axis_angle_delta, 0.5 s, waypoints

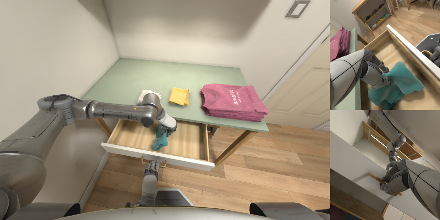R 319 63 681, 85 -15 -50, 49 -9 87, 0, tips 18 46 133, 24 54 135, 6 50 132, -11 54 131. L 463 -7 740, 2 16 -99, 16 97 16, 6, tips 16 -33 135, 26 -55 136, 1 -56 137, -12 -51 131. Base. Head 0 49. Camera 132 1 1329, 66 0 -75, 0 -100 0

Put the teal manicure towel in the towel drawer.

right position: -0.2 0.0 0.2; rotation: 0.42 0.31 -0.85 0.1; thumb: 0.4 3.1 -1.6; index: -0.4 -1.9 -1.0; middle: -0.1 -0.4 -0.2; ring: 0.0 -0.2 -0.1
left position: -1.0 -5.0 -2.0; rotation: -0.74 -0.59 0.32 0.7; gripper: 0.0; thumb: 0.5 -4.1 -1.7; index: -0.7 2.3 -1.1; middle: 0.4 1.3 -0.7; ring: 0.0 0.0 0.0
base: -0.1 0.0 0.0
head: -0.1 0.0
